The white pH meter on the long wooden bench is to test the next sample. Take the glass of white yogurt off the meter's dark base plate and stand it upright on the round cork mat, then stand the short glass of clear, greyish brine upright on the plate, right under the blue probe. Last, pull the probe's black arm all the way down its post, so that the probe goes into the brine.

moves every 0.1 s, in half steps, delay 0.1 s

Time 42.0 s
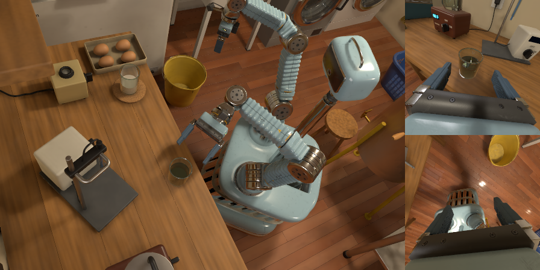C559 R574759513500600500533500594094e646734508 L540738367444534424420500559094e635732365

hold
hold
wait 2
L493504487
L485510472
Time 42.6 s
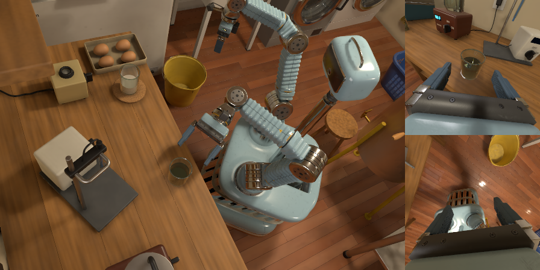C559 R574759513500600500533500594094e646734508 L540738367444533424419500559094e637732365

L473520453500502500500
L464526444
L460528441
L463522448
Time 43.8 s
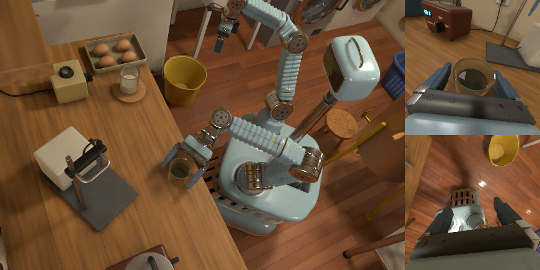C559 R574759513500600500533500594094e646734508 L528746350444533424420500560087e635732364

L504498500500500500460
L504494500500500500490
L502482500502500500490
L502464500502500502490
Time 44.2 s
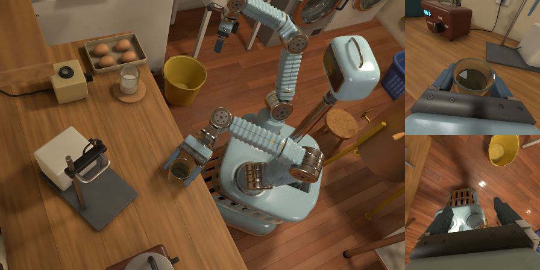C559 R574759513500600500533500594094e646734508 L528746350444534424420501560073e635732364

L502454500
L504456500
L502470500
L502484500498500500500
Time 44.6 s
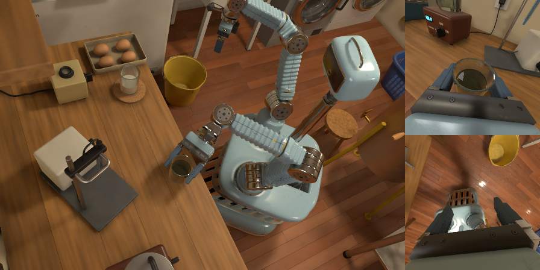C559 R574759513500600500533500594094e646734508 L528739350444534425420500560073e634732364

hold
hold
L484496498
L464496496500502500500
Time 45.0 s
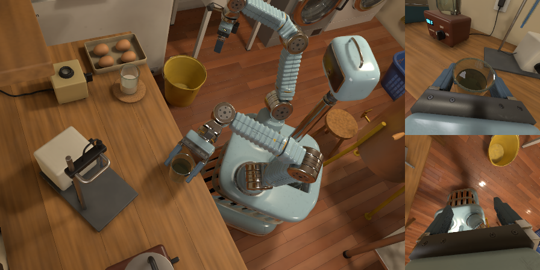C559 R574759513500600500533500594094e646734508 L528738350444533424420500560073e634732364

L430496492500506500500
L409494488500508500500
L391494488500510500500
L384492492500512502500
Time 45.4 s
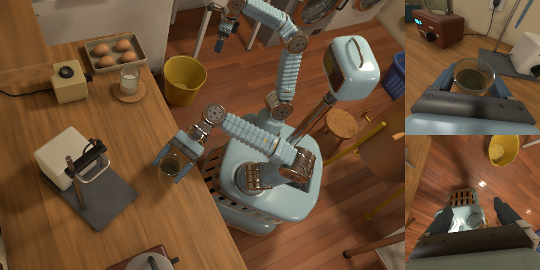C559 R574759513500600500533500594094e646734508 L517738349442534426421500562073e624732363

L380490495500512502500
L382490493500512502500
L387494484500510502500
L399498469498508502500
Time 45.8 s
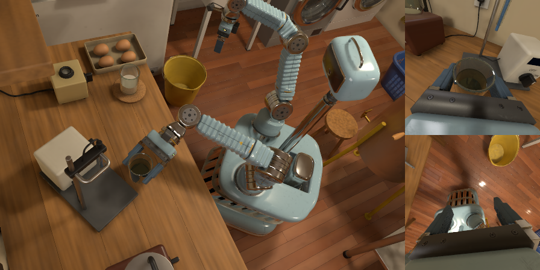C559 R574759513500600500533500594094e646734508 L494737347437535430426500567073e605735362

L417502453
L432504444
L455512453
L473518471
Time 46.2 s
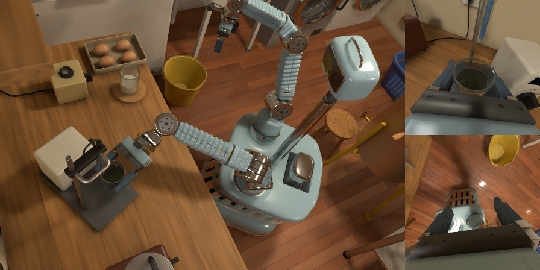C559 R574759512500600500533500594094e646734508 L477738339435534432428500570073e590740362

L489520487
L498516498
L504508500
L504502500
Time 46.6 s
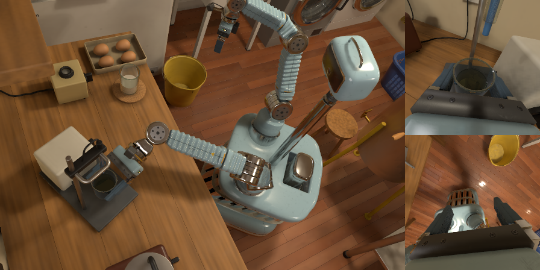C559 R574759512500600500533500594094e646734508 L472743335434534432428500570073e588742361

hold
hold
L502502500502500500521
hold
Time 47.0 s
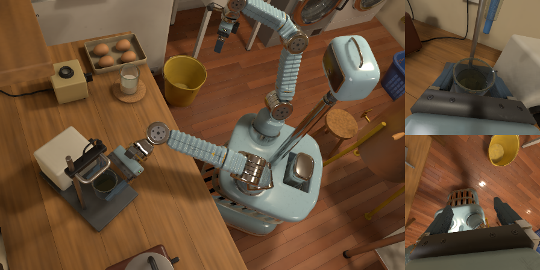C559 R574759513500600500533500594094e646734508 L473743335434533432428501570073e588742361

hold
L502496500
L507492507
L518486518
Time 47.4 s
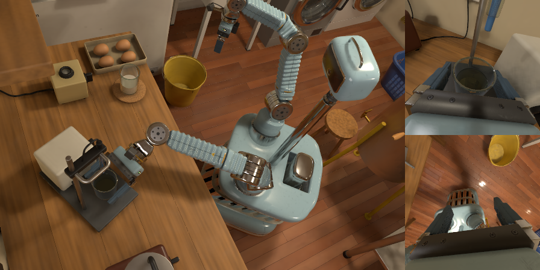C559 R574759512500600500533500594094e646734508 L473744335434534433428500570094e588742361

L536476536
L553466550
L556458554501498506500
L550456544505498511500
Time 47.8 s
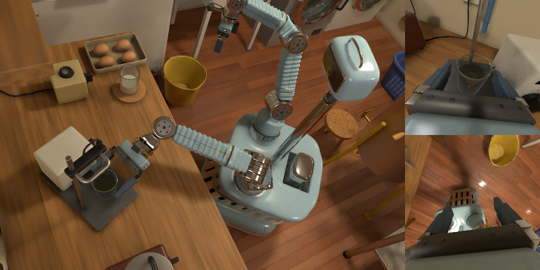C559 R574759512500600500533500594094e646734508 L478740341434534433428500570094e593739362

L533458526510496517500
L521456506516496524500
L513454495519494532500
L509452491520494534500
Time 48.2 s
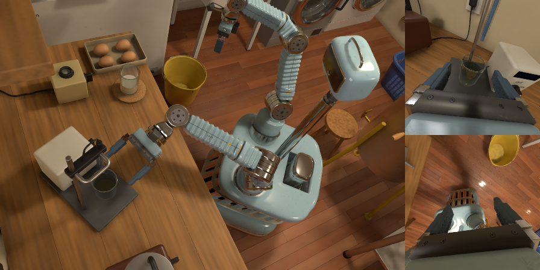C559 R574759513500600500533500594094e646734508 L485733347432531433428489568094e598737363

L507452489522494537500
L507450489522496535500
L507450489522496537500
L509450491522498535500
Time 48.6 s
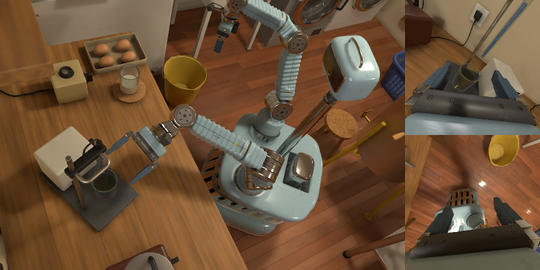C559 R574759513500600500533500594094e646734508 L486724345428524434431463562094e601736362

L509450491522498535460
L509450489522500535460
L509450489524500535460
L511450491524500535472
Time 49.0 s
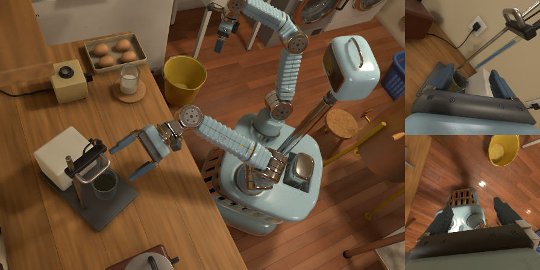C559 R574759513500600500533500594094e646734508 L488715343425517437441439553074e604735362

L511450491524500535500
L511450491525500533500
L511448491525502533500
L513448493525504533500
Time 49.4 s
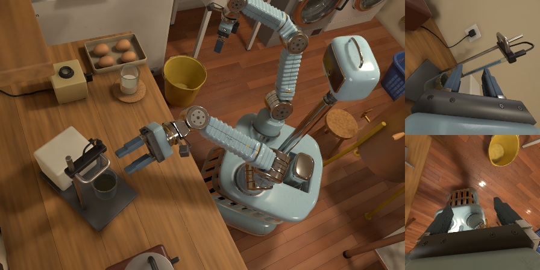C559 R574759513500600500533500594094e646734508 L489706341422510439457420542046e606735362

L511448493525504533500
L513448491527504533500
L513450493527504533500
L513448493527506533500
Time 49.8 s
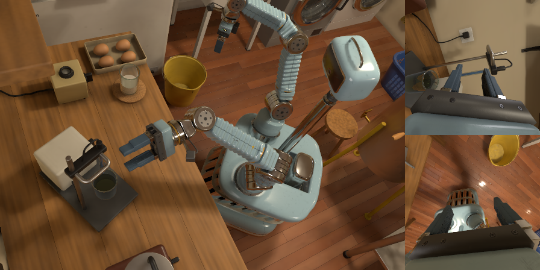C559 R574759513500600500533500594094e646734508 L491697339419503442477407528046e607734362

L513450493525506531500
L511454493523506529500
L511462495520506522500
L508470497514504516500
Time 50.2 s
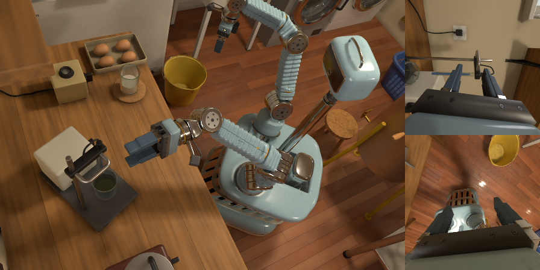C559 R574759512500600500533500594094e646734508 L493688338417496445498401511046e608734362

L506480499509504511500
hold
hold
hold
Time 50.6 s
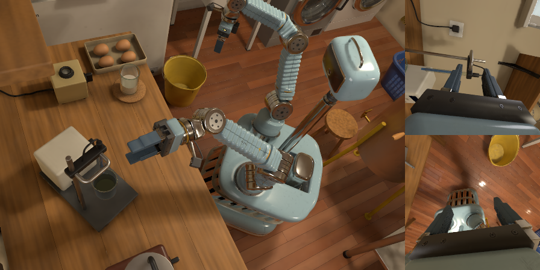C559 R574759513500600500533500594094e646734508 L494685337416493447506400504046e609734362

L491496491
L478494484500498500500
L461494472500498502500
L451492467
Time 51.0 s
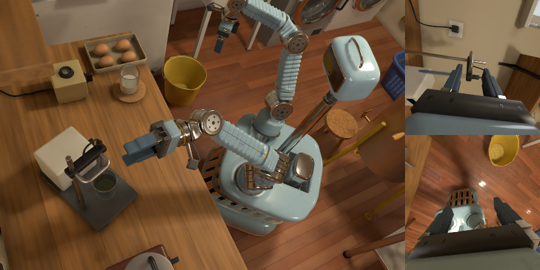C559 R574759513500600500533500594094e646734508 L491684335416493446506400504046e606735362

L450492464
L455492469
L464492476
L474492483
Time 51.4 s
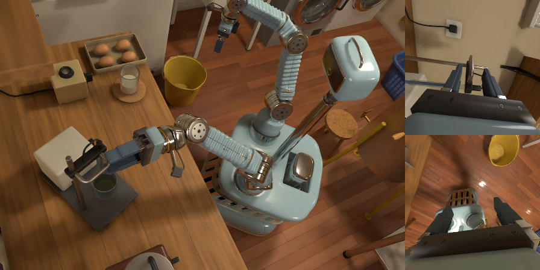C559 R574759512500600500533500594094e646734508 L481684329416492446506400504046e593739362

L487494491
hold
hold
L502496500498500500460
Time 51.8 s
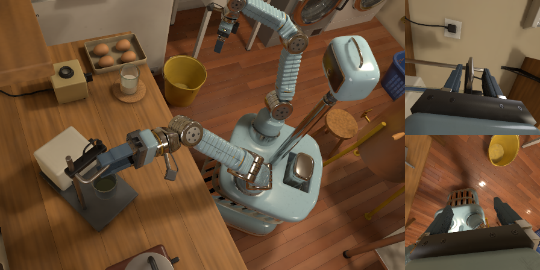C559 R574759512500600500533500594094e646734508 L478683327416492446507400504046e586742364

L502498500498500500460
L502498500500500500460
L504496500500500502472
L504492500500500502500
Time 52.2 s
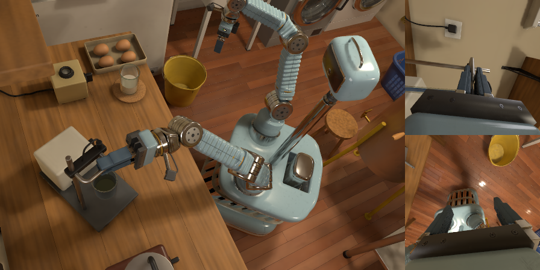C559 R574759512500600500533500594094e646734508 L478684327416492446506400504012e586742364

hold
L504492502
L504506502e516494484
L504524502496500500500
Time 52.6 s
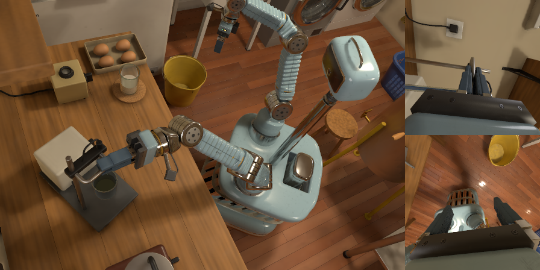C559 R573759512500600500533500594094e646734508 L478684327416494446506400502011e586742364

L502548502496500498500
L502564500498500498500
L502578500498498496500
L502582500499498494500
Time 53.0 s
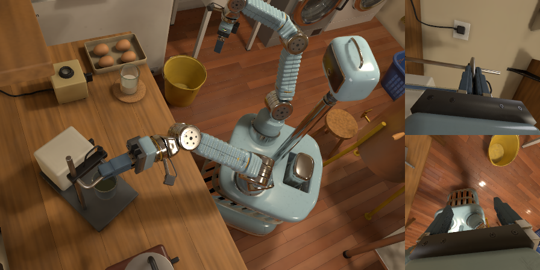C559 R574759512500600500533500594094e646734508 L478694327416495446505400501010e594739360

L502582500501498494500
L502576500501498494500
L502566500
L500550500500498496500
